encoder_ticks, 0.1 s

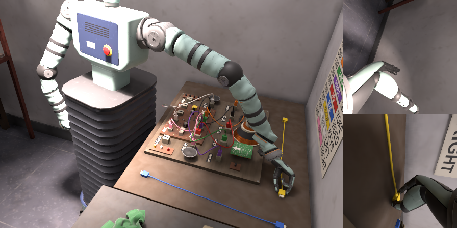R joints -3 83 -72 54 -144 47 -107, -21 -825 810, -68 -18 -71, 24 -97 1, 7, tips 12 27 104, 12 56 106, 6 36 60. L joints -35 15 -38 55 26 93 100, 52 303 710, 94 1 35, -27 -61 74, 81, tips 13 10 103, 18 -89 104, 3 -90 105. Torso joints 319. Base. Camera -846 -863 1613, 69 45 -56, 57 -82 4
2018,2992,1234,2664,405,2579,828,7,12,27,104,12,56,106,6,36,60,1647,2224,1620,2668,2340,3107,3183,81,13,10,103,18,-89,104,3,-90,105,319,0,0,2048

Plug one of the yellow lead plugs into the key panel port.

2012,3017,1235,2701,408,2583,836,1,14,40,100,15,37,100,6,36,57,1647,2224,1620,2669,2340,3107,3183,81,13,10,103,18,-89,104,3,-89,105,319,0,0,2048
